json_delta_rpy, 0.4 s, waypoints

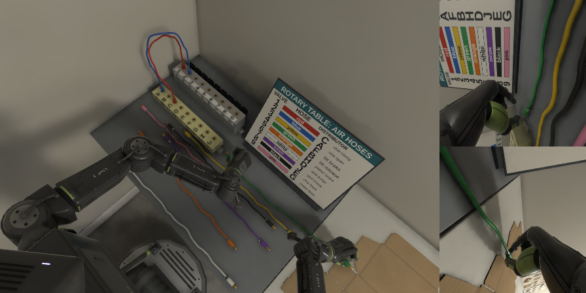R 607 -452 31, -3 -73 -69, 100 -5 0, 1, tips 17 36 124, 17 59 126, 6 45 63, -10 43 56, -22 42 51. L 614 74 41, 22 70 -68, -95 30 -1, 13, tips 13 -27 123, 18 -68 126, 7 -43 74, -10 -40 66, -21 -39 59. Base. Camera 276 -167 1034, 30 28 -91, 70 -71 1

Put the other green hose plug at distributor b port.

{"right": {"position": {"x": -0.3, "y": 0.7, "z": -3.6}, "rotation": {"roll": 0.1, "pitch": 0.0, "yaw": 0.1}, "grip": 0.00, "thumb": {"thumb_x": 2.0, "thumb_y": 17.4, "thumb_z": -6.2}, "index": {"index_x": 1.6, "index_y": -17.5, "index_z": -6.8}, "middle": {"middle_x": 0.0, "middle_y": 0.0, "middle_z": 0.1}, "ring": {"ring_x": -0.3, "ring_y": -0.7, "ring_z": 0.1}, "little": {"little_x": 0.4, "little_y": 0.0, "little_z": 0.2}}, "left": {"position": {"x": -3.4, "y": 7.6, "z": -1.4}, "rotation": {"roll": 0.4, "pitch": 0.4, "yaw": -3.0}, "thumb": {"thumb_x": 0.5, "thumb_y": 0.2, "thumb_z": -0.2}, "index": {"index_x": -2.0, "index_y": 1.0, "index_z": -1.0}, "middle": {"middle_x": 0.0, "middle_y": 0.0, "middle_z": 0.1}, "ring": {"ring_x": 0.0, "ring_y": 0.0, "ring_z": 0.2}, "little": {"little_x": 0.2, "little_y": -0.1, "little_z": -0.4}}}
